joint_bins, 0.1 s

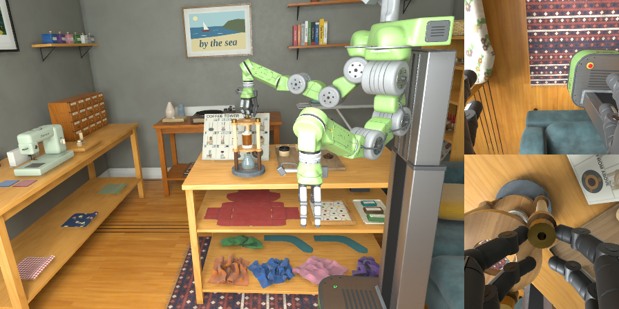R joints 27 44 53 14 122 145 -144, 582 -465 314, 0 0 -100, -51 -86 0, 24, tips 18 -19 148, 18 21 149, -18 15 147, -18 -14 147. L joints 48 -25 86 57 74 -164 116, 326 475 218, 1 0 -100, 0 -100 0, 126, tips 18 74 147, 18 -74 147, -18 -74 147, -18 74 147. Torso joints 747. Base. Camera 394 1386 685, 15 -94 -31, -99 -14 -5

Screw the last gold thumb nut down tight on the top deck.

128 127 129 128 128 129 128 18 128 136 125 128 118 124 128 121 125 128 136 124 128 128 128 128 128 128 128 255 128 128 128 128 128 128 128 128 128 128 128 128 128 128 128 128
